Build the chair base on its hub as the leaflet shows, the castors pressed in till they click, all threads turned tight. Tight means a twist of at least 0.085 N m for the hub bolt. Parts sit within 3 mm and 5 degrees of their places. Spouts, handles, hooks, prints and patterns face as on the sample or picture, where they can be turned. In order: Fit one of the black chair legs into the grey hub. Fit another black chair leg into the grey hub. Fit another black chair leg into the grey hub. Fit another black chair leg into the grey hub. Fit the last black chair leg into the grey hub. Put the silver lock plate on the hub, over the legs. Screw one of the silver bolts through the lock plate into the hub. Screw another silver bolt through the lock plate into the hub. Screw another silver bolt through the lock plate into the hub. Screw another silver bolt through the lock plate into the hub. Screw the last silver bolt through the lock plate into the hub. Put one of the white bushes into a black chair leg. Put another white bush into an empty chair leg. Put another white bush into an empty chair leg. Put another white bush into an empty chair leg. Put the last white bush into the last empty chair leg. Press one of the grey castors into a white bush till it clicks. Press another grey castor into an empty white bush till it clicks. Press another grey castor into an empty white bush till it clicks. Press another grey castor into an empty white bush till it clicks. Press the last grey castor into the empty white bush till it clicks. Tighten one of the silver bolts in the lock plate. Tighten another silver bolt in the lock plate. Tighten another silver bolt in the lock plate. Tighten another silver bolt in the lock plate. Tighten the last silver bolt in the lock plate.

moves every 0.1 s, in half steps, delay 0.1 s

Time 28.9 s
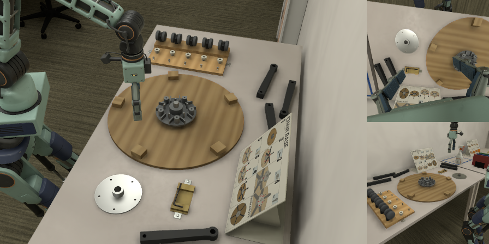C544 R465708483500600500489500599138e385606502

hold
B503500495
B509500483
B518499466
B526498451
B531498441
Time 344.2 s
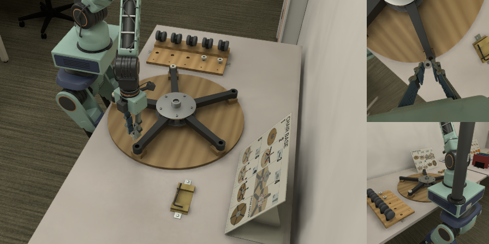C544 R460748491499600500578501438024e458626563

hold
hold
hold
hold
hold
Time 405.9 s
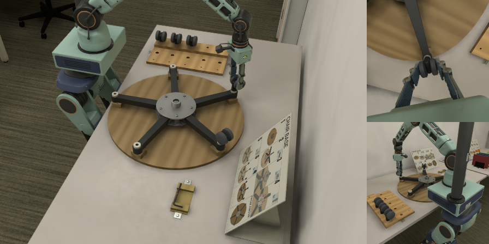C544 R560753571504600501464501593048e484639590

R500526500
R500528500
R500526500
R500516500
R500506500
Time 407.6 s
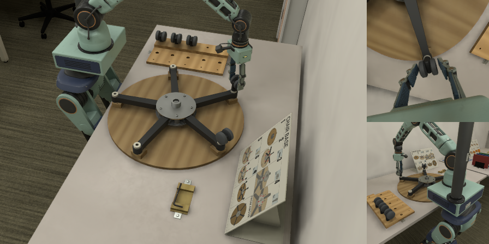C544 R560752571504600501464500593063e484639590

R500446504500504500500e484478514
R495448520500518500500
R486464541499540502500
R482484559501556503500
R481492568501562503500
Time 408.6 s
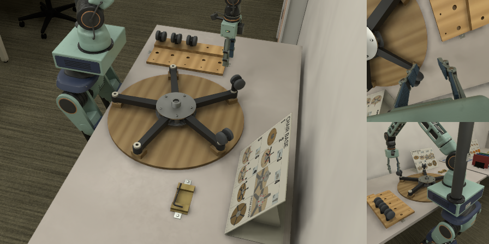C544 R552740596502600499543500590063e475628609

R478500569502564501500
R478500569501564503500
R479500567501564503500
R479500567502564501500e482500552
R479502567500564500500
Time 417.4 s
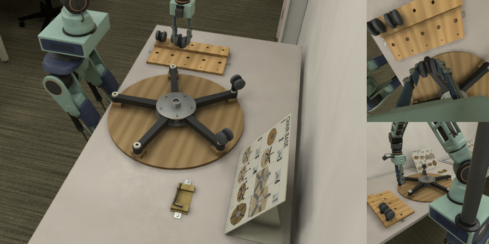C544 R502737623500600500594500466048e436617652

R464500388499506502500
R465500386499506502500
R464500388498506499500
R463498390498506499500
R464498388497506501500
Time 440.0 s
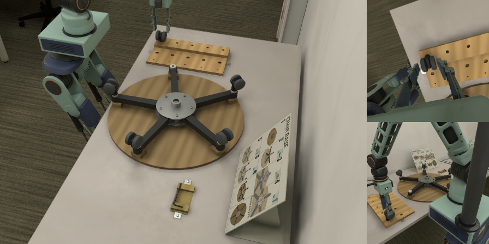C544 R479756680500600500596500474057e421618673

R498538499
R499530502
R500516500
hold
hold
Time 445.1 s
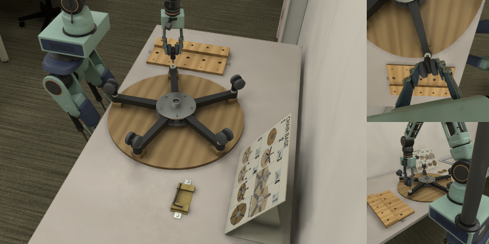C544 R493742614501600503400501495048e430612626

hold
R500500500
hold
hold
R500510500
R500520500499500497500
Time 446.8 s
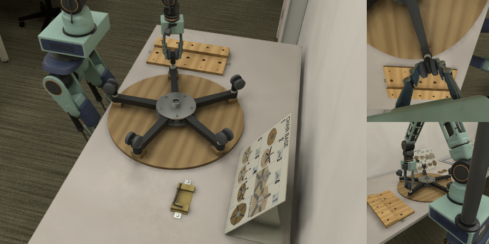C544 R493750614502600504400502495048e434614625

R500518500e512508503
R500516500e512508503
R500516500e512506500
R500516500e511506497
R500518500e511508497
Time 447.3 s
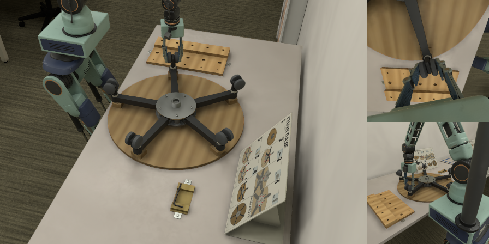C544 R493753614502600504400502495048e437616625

R500520500500500500500e510508499
R500518500
R500512500
R500504500
hold
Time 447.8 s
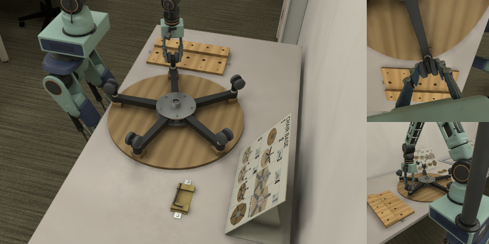C544 R493753614502600505400502495048e437616625

R500502500
hold
hold
R500504500500500500515
hold
hold
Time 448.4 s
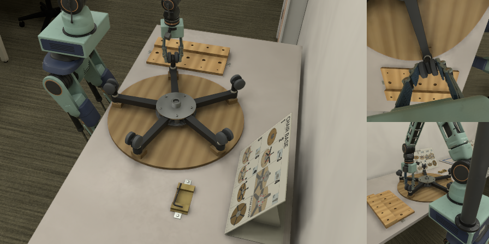C544 R493754614502600505400502495055e437616625

hold
R500490500
R500474500
R501456498
R501440494
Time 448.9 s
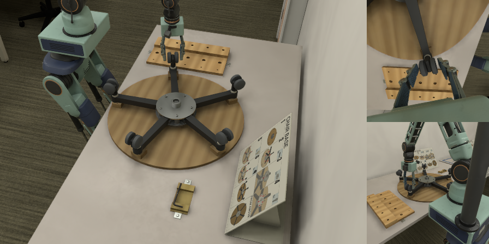C544 R493750614502600505400502495063e436615625

R507442469499496502500
R516458430497488501500
R522478401497484501500
R525490388499482502500
R526498387497482501460
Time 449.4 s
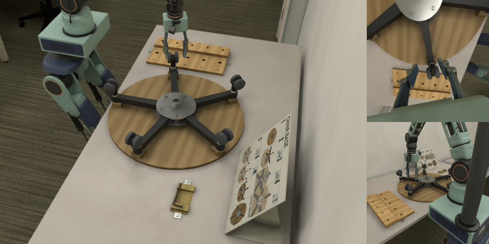C544 R497738597501600503401502486063e431613622

R527504385496482500460
R525518388496482500460e541538453
R525536395497482501467
R522556412497486501500
R514574436497490498500
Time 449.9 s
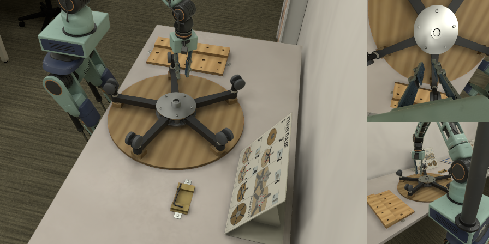C544 R504744567500600501405500469020e442623607

R509572463497494498500
R505554484
R502532497
R499512502
R499504502
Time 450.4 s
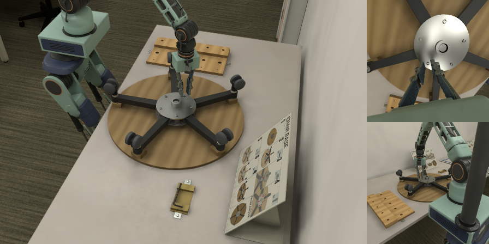C544 R506758560500600500406500466020e449633599

hold
hold
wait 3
R502508501500498500497
R502516501
hold
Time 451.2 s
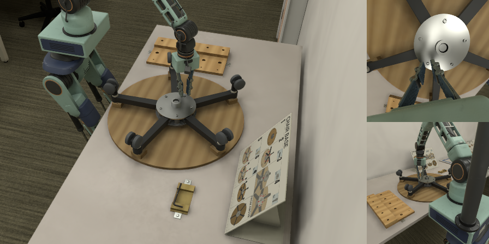C544 R506759560500600500406500465018e449634599

R500504500
hold
R499500502500500500483
hold
R500500500
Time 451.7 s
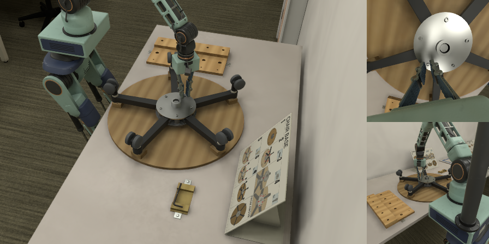C544 R506760560500600500406500465011e450634599

hold
hold
hold
hold
hold
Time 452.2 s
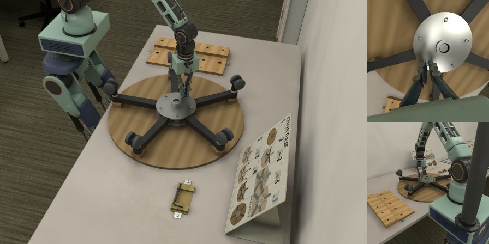C544 R506760560500600500406500465008e450634599

R500500500500506500500
R500500500500512500500
R500500500500516500500
R500500500500516500500
R500500500500514500500
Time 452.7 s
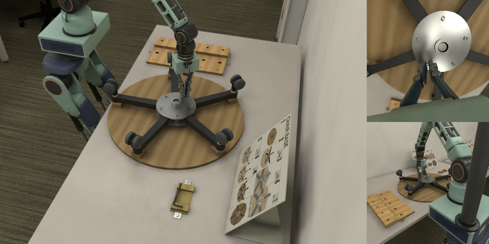C544 R506760560500600500404500473008e450634599

R500500500500514500500
R500500500500510500500
hold
hold
R500500500500506500500
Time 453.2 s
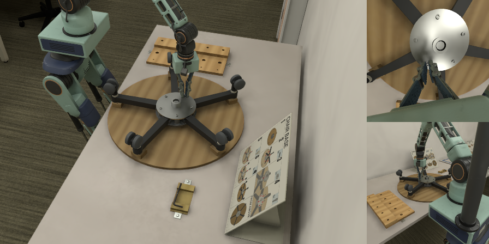C544 R506760560500600500402500482008e451634600

R500500500500512500500
R500500500500514500500
R500500500500516500500
R500500500500516500500
R500500500500514500500
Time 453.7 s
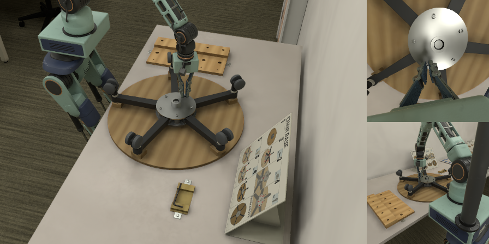C544 R506760560500600500400500491008e451635600

R500500500500514500500
R502500501500514500500
R500500500500516500500
R500500500500516500500e507502511
R500500500500514500500
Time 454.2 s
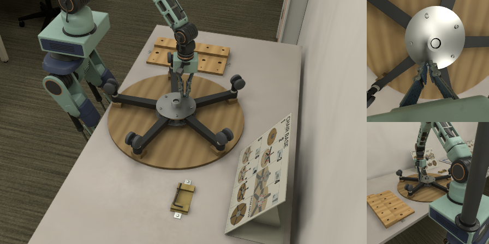C544 R506760560500600500400500504008e452635601

R500500500500514500500
R500500500500516500500
R500500500500514500500
R502500501500510500500
hold
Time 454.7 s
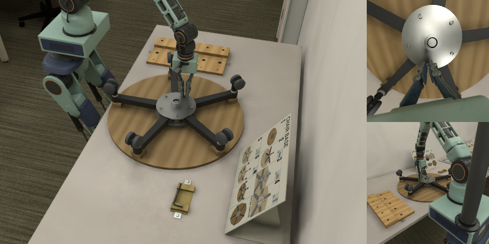C544 R506760560500600500401500516008e453635603

hold
R500500500500506500500
R500500500500510500500
R500500500500514500500
R500500500500514500500
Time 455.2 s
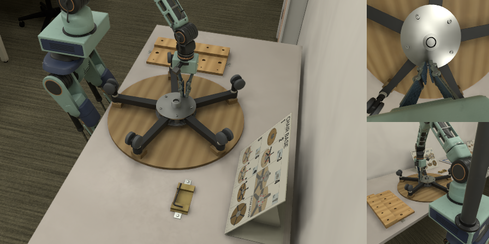C544 R506760560500600500402500520008e453635603

R500500500500514500500
R500500500500514500500
R500500500500514500500
R500500500500514500500
R500500500500510500500
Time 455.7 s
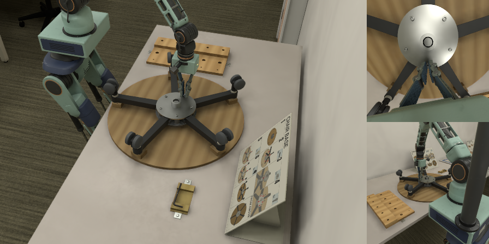C544 R506760560500600500405500531008e453635604

hold
hold
R500500500500502500512
hold
hold
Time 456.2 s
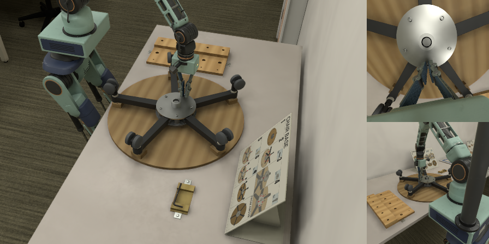C544 R506760560500600500406500535008e454635605

R500500500
R500494500
R501482498
R505474484500510500500
R514474462500526500500
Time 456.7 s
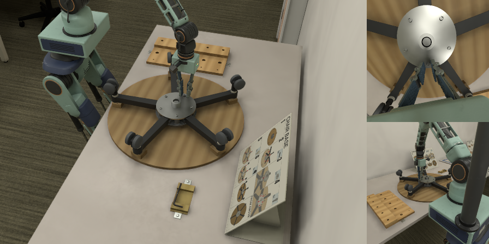C544 R506759560500600500407500535020e453635605

R523484441500540500500
R527496430500548500500
R525508438500544500500
R517518454498532499500
R509518475498518499500
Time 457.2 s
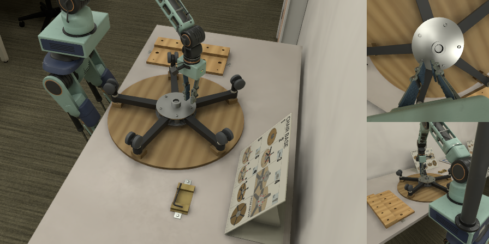C544 R512756545500600500425500566020e457643599

R504508490
R502502497
hold
hold
hold
hold
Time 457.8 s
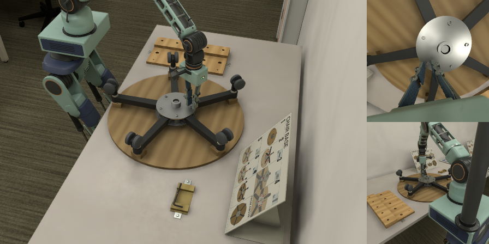C544 R513758542500600500430500571020e459646597

hold
R500508500500502500497
R500514500
R500512500
R499506502
hold
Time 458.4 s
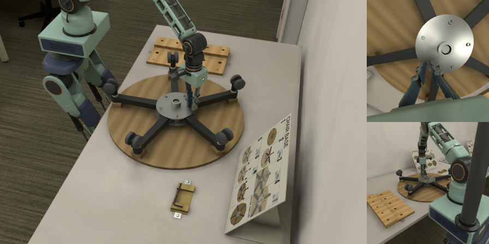C544 R513760542500600500431501572017e459647597

hold
R500500500500500500483
hold
hold
R500500500
hold
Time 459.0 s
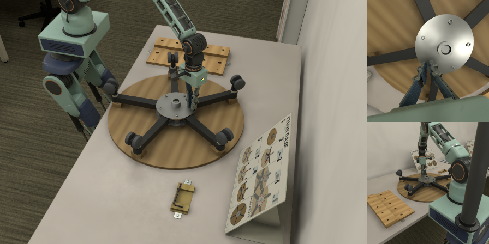C544 R513760542500600500431501572009e459647597

hold
hold
hold
R500500500500506500500
R500500500500512500500
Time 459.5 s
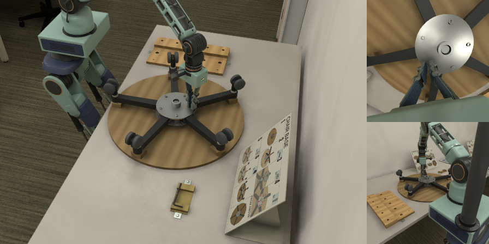C544 R513760542500600500431501572008e459647597

R500500500500514500500
R500500500500516500500
R500500500500516500500
R500500500500514500500e506504509
R500500500500510500500
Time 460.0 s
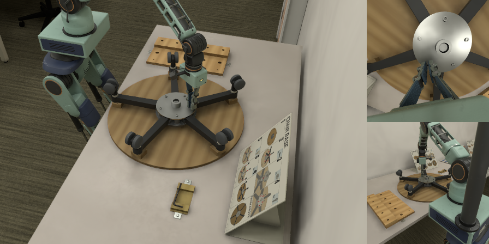C544 R513760542500600500441500580008e460648598

hold
hold
R500500500500506500500
R500500500500512500500
R500500500500514500500
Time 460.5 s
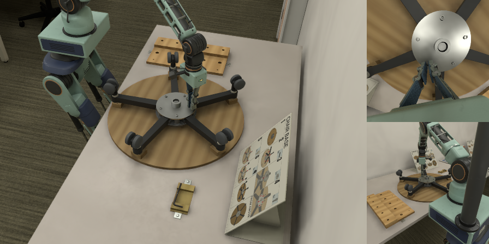C544 R513760542500600500445500584008e460648599

R500500500500516500500
R500500500500516500500
R500500500500516500500
R500500500500516500500
R500500500500516500500
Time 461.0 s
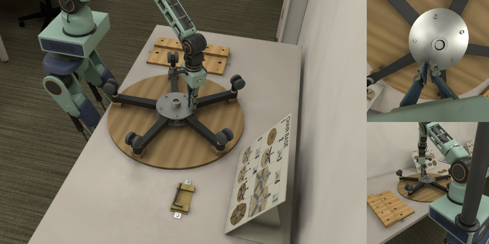C544 R513760542500600500457500590008e461648599

R500500500500514500500
R500500500500514500500
R500500500500516500500
R500500500500516500500
R500500500500516500500
